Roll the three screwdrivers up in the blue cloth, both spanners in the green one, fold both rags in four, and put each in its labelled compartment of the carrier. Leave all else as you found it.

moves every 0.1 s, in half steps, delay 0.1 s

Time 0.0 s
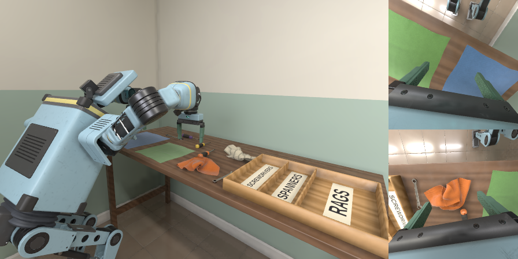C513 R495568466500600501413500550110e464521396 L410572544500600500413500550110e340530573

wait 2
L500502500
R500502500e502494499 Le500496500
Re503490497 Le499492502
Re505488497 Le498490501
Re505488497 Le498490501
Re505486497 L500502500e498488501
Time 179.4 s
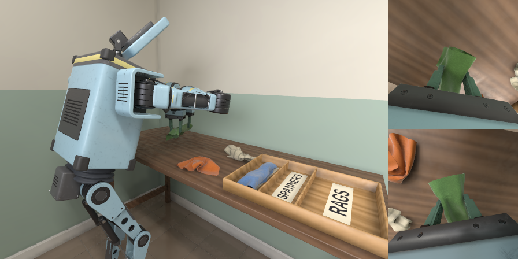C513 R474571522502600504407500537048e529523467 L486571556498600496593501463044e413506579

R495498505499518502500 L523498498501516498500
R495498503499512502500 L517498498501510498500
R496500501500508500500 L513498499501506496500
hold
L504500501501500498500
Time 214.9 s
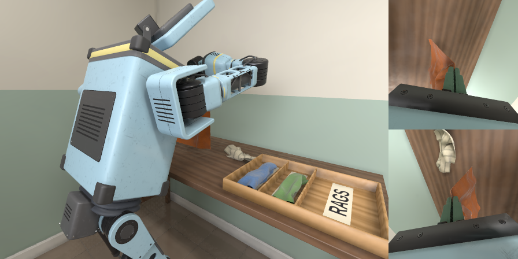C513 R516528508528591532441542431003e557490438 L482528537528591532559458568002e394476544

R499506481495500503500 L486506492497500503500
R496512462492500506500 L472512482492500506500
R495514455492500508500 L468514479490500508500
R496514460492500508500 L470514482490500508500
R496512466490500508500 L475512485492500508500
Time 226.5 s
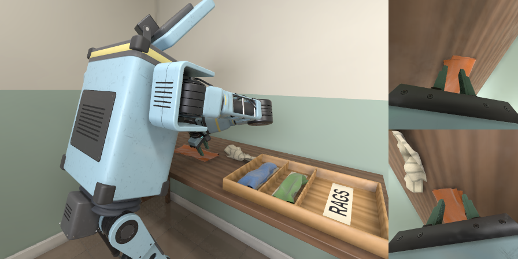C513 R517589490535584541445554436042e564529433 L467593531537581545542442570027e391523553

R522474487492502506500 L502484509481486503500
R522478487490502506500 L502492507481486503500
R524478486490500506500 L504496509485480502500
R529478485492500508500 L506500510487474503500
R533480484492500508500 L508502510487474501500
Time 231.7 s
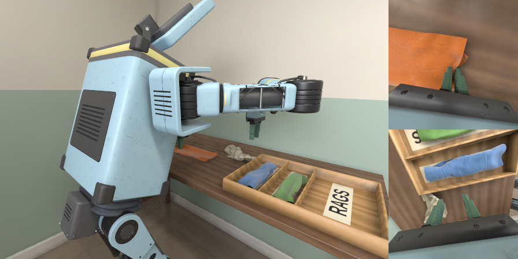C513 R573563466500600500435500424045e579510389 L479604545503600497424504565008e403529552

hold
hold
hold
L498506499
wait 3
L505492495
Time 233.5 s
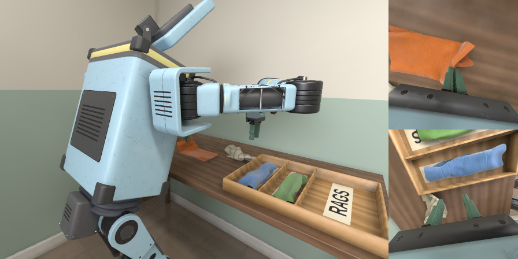C513 R573563466500600500435500424045e579510389 L492588535501600499425502566003e415523552

L536476472502500501500
L526484480501500502500
L518490486
L510494494
L502498499
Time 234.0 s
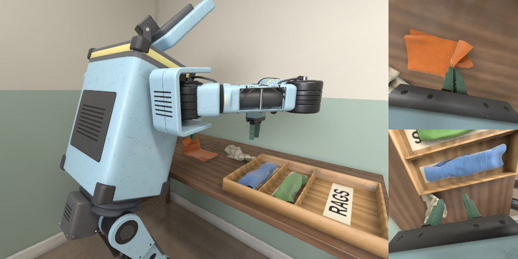C513 R573563466500600500435500424045e579510389 L499583529500600500425500566003e425520550

hold
hold
hold
hold
L511506490505500505500
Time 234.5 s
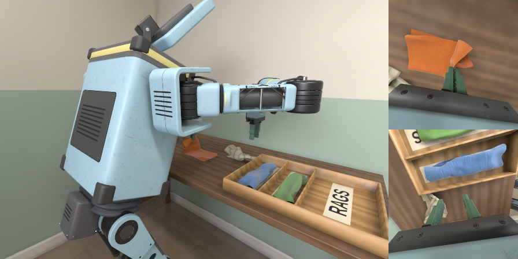C513 R573563466500600500435500424045e579510389 L499583529500600500425500566003e425520550

L523510481508500508500
L529512477510500511500
L528514478510500511500
L526516478510500509500
L525516477510500509500e553498472
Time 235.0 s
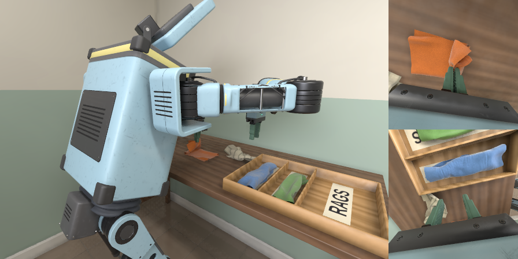C513 R573563466500600500435500424045e579510389 L506586524492599507425489565003e436521546

L526516480510500511500
L526516480508500510500
L526522478508500510500
L529524477508500508500
L529526475508500508500
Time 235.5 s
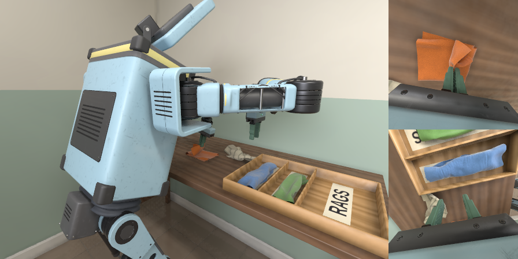C513 R573563466500600500435500424045e579510389 L513591518482597515426476564003e450522537

L527528474508500508500
L527528476508500508500
L524526479508500508500
L518520486506502508500
L511514490506502508500
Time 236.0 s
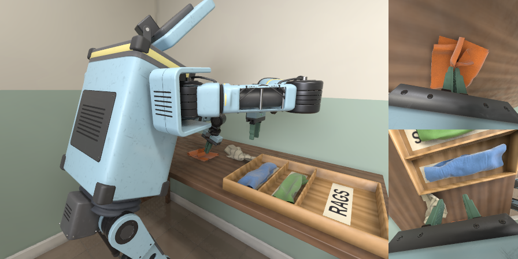C513 R573563466500600500435500424045e579510389 L520599512474594522429466561003e463527525

L505506495
hold
hold
hold
L508502494
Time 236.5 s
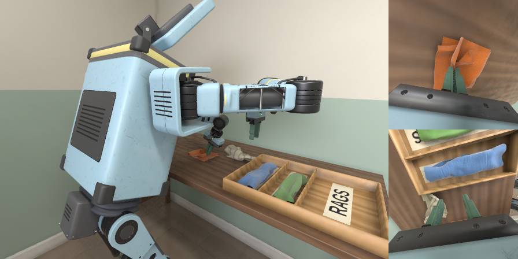C513 R573563466500600500435500424045e579510389 L521600511472593524430463561003e466529521

L516502488
L516502486
L511502488500500500510
L506502493500500500506
L503500497501500498505
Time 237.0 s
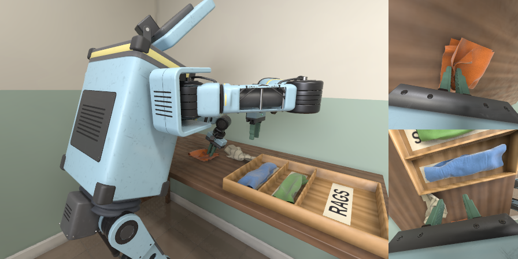C513 R573563466500600500435500424045e579510389 L524600508471593524430463561013e468530517

hold
L502500501498500499508
L502500499498500499500
L503500497499500498500
L508500492497500495500
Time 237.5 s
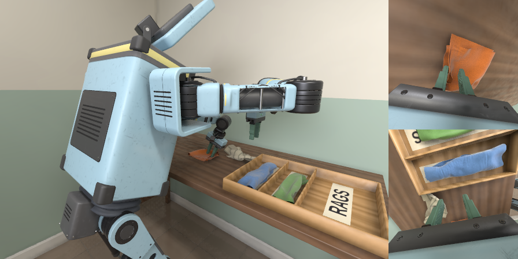C513 R573563466500600500435500424045e579510389 L525600508473593524430464561024e469530517

L516500488494500492500e503494497
L524502479494500492500
L527502476494500492500
L522504479492500492500
L518496486492500492500
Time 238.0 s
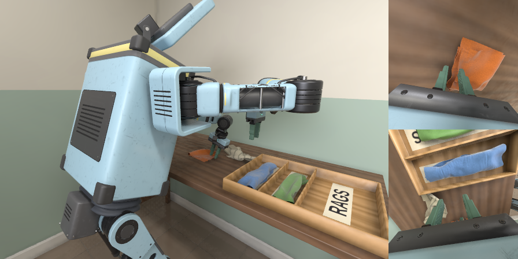C513 R573563466500600500435500424045e579510389 L530601503479596518427472563024e470530515

L508480494490500489500
L500464500487500486500
L495452505488500484500
L495454505488500484500
L498472501
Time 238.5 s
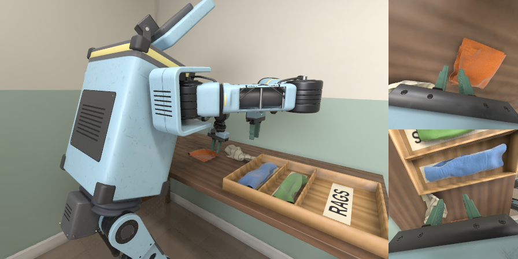C513 R573563466500600500435500424045e579510389 L531593502491599509425488565024e465527522

L498492499497500497500
L501500498
hold
hold
hold
R492504514 L471480523498504499503e472482534
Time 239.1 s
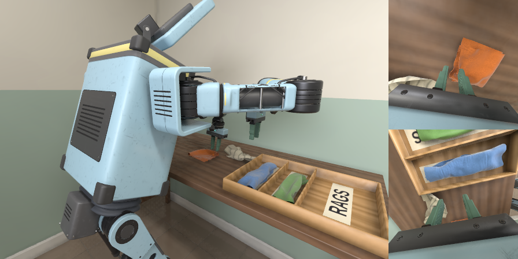C513 R573563466500600500435500424045e579510389 L531590502494600506425492566024e462526526

R482506528500500500503 L441458544497508497506e440470565
R473508539 L430450556495510495500e424468571
R473508540 L431452552495512497503
R474514537 L435458549497512497500
R474514537 L438462546497512497503
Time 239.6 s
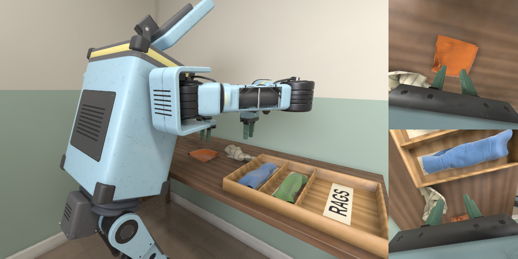C513 R567565475500600500435500424048e578511397 L515580514497600503431496572033e447519540

R469514539e492500546 L440466546497512497500
R466514543500500500503 L441472544496510499500
R463516548 L443480545496512499500
R460522551 L443484545498512499500
R454528558 L440484546500512500500e433486518
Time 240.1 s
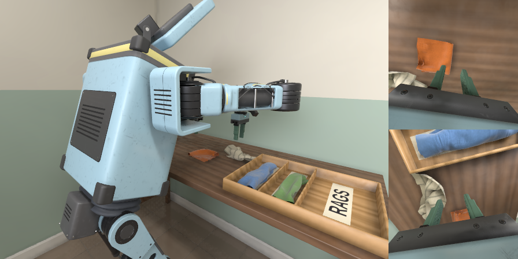C513 R558569487500600500435500424051e576512410 L499572526500600500439500580036e427516550

R446532562 L440484546500514500500e432484515
R441536567 L440486548499514502500e433490511
R439540569500500500503 L438490548499512502500e433494509
R440538571 L441488544500512500500
R441540569e450520572 L443490543500512500500
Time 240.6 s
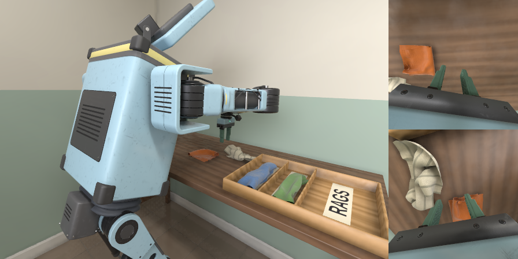C513 R543579505500600499435499424054e567517430 L482568539500600500450500586036e408513553

R443536566e445516568 L450488541502514501500
R447534559 L454492535501514502500
R454532550 L461496529499512502500
R462526542 L469496525500512500500
R473516530 L477496517500512500500
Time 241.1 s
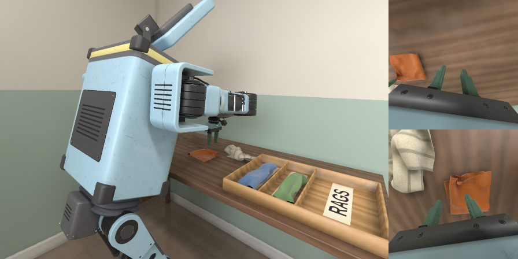C513 R528588521500600499435499424054e553523447 L470566549500600500461500592036e393512553

R483510518 L487498511500512500500
L495498505
R499502502
L500500500
hold
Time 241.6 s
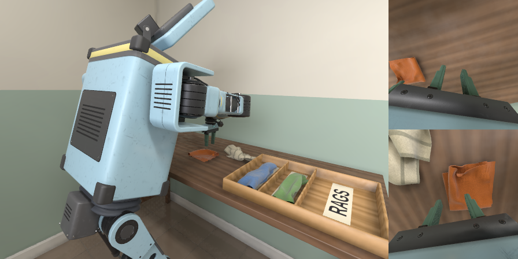C513 R525590524500600500434500424054e548525451 L467565551500600500467500594036e389512553

R500504500500500500497
R497526503497500503500
R497550505492500506500
R497552505492500508497
R497540503492500506500
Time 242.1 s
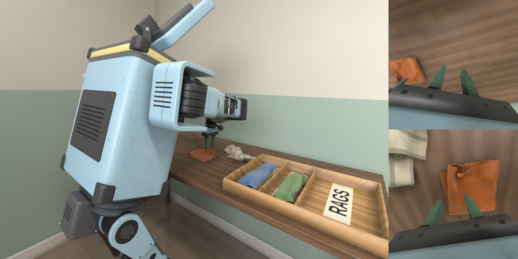C513 R525597525497600496435495425048e545528453 L467565551500600500467500594036e389512553

R499530502
R500522500
R500514500
R500510500
hold
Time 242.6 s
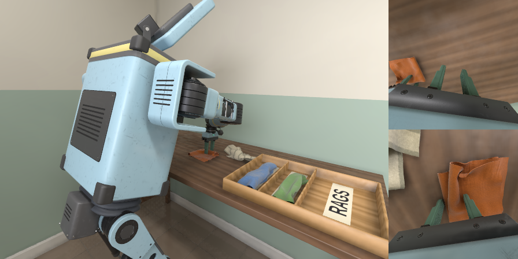C513 R525604525495600493435492425048e541533455 L467565551500600500467500594036e389512553

hold
R500504500
R500506500499500502492
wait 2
R497506497498500499497
hold
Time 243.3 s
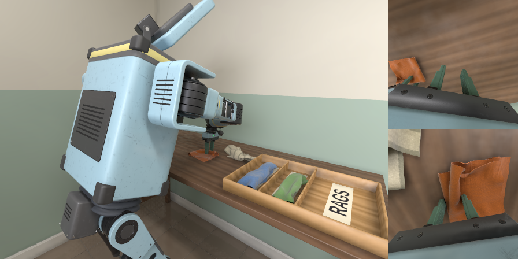C513 R525604526495600494435492425040e541534455 L467565551500600500467500594036e389512553

hold
R497506497499500502496
hold
R497506497498500501497
hold
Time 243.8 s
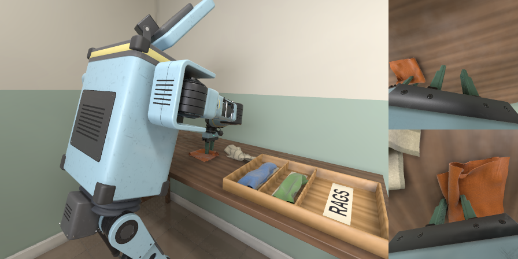C513 R525604526495600495435493425034e541534455 L467565551500600500467500594036e389512553

R497506497498498501494
R497506495
R497506495499500502493
R497506495e504496499
R499506498500500500493
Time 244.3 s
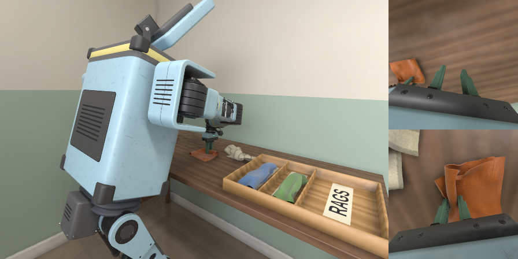C513 R524604525494600494435491424020e541534455 L467565551500600500467500594036e389512553

R497506497
R499506498500500500494
R499506498
hold
R499506496
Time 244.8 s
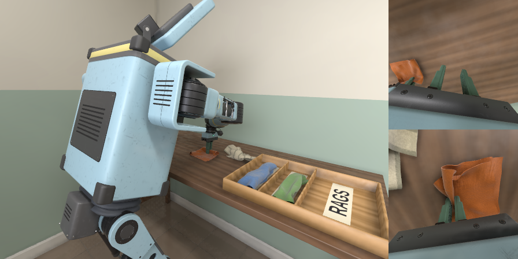C513 R524604525494600494435492424008e541533454 L467565551500600500467500594036e389513553

hold
R499506498
hold
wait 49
R490484489501500498500
R484464481503500495500
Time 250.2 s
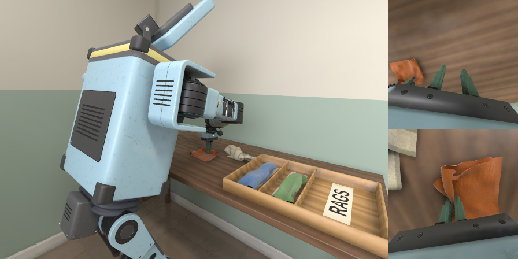C513 R524604524495600494435492425007e542533454 L467565551500600500467500594036e389513553

R486456482507500496495
R488464484505500495500
R490474489505500495500
R493484494505500497500
R499492498502500499500
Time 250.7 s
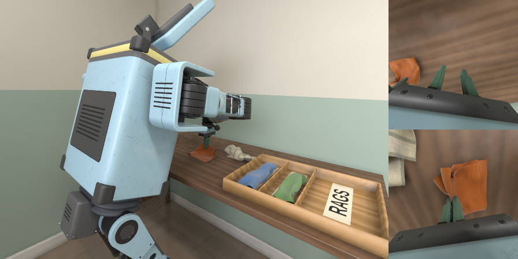C513 R520595520499600499435499424003e549527450 L467565551500600500467500594036e389512553

R501498498
hold
hold
R487488486
R476474473
R475464471e515474489
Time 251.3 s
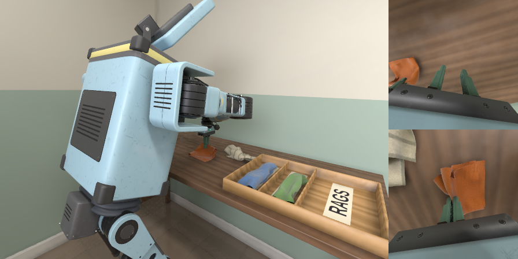C513 R519593519500600500435500424003e550526449 L467565551500600500467500594036e389513553

R476462473
R481460478
R485458479
R493444480
R499438479
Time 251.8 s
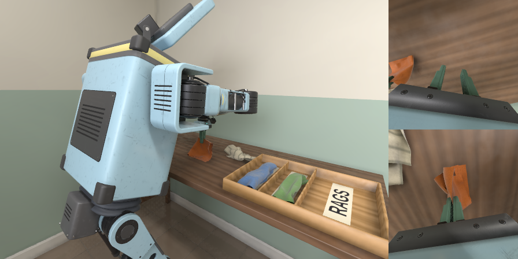C513 R513582512500600500435500424003e554520447 L467565551500600500467500594036e389512553

R505442481
R506456483
R504474491
hold
hold
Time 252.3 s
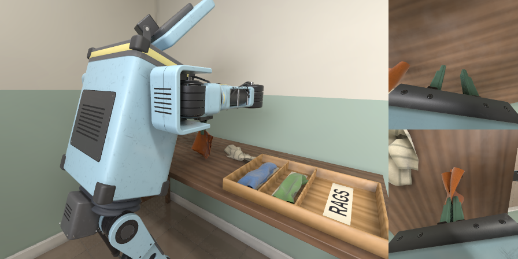C513 R514569507500600500435500424003e557513443 L467565551500600500467500594036e389512553

hold
hold
hold
hold
hold
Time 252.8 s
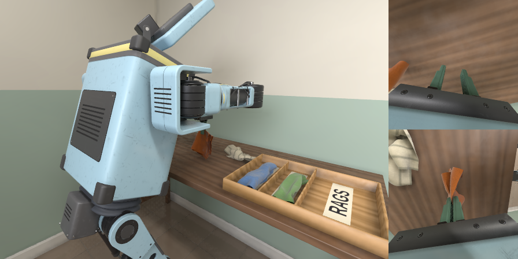C513 R514569507500600500435500424003e557513443 L467565551500600500467500594036e389512553

hold
R523478481e518480478
R549456463
R559446456
R557450457
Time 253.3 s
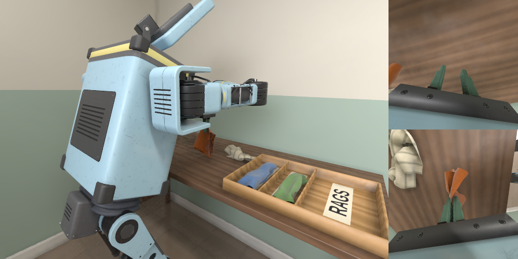C513 R519564503500600500435500424003e561510439 L467565551500600500467500594036e389512553

R556454459
R558460459
R559470457e529484444
R561480458e524486446
R563490458501502498500
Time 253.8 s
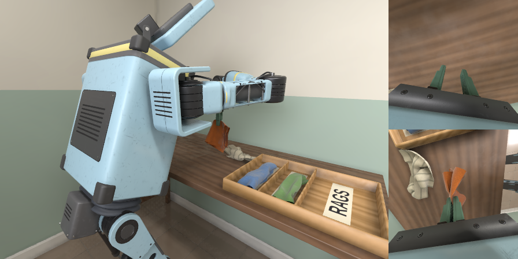C513 R535553492500600500435500424003e570505423 L467565551500600500467500594036e389512553

R564496459
R571500457501500498500
R578498456503500497500
R581498453
R584500454e512498431
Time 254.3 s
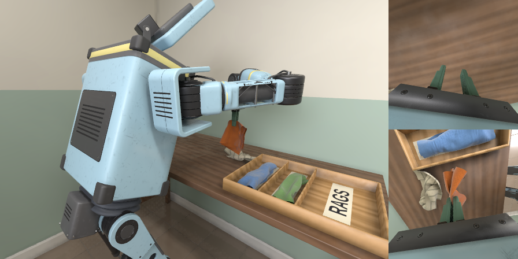C513 R554551480501600502434502425003e577506406 L467565551500600500467500594036e389512553

R588498455503500497500e509500434
R590498455e506506437
R591500453e503506441
R593498454501500496500
R592500456501500496500
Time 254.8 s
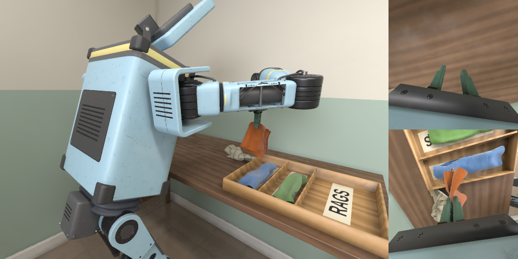C513 R578551467503600504435505425003e579506389 L467565551500600500467500594036e389512553

R590500457503500497500
R587498459
R585498460503500497500
R582500464
R578500464501500496500e498496485
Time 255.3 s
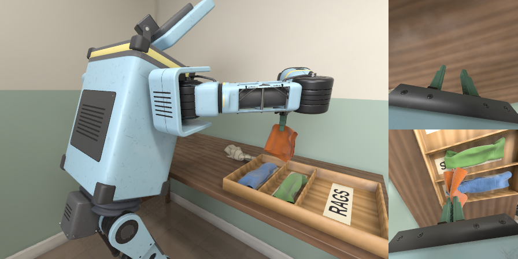C513 R602550455505600506435508425003e579508379 L467565551500600500467500594036e389512553

R573500467503500497500
R568498470
R558500474503500497500
R551500478
R544500483
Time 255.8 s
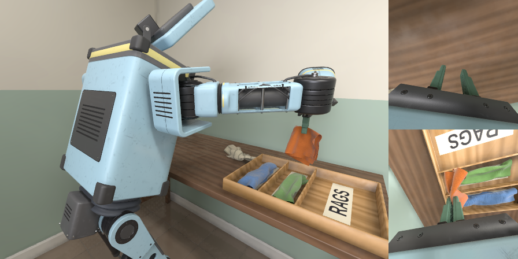C513 R621550447507599509435511425003e578508377 L467565551500600500467500594036e389512553

R535498486503500497500
R523498490
R515500491503500497500
hold
hold
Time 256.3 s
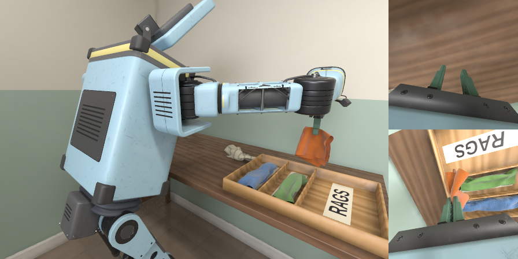C513 R630550443509599511436514425003e578509377 L467565551500600500467500594036e389512553

R499500502
hold
hold
B500498500
B500492500
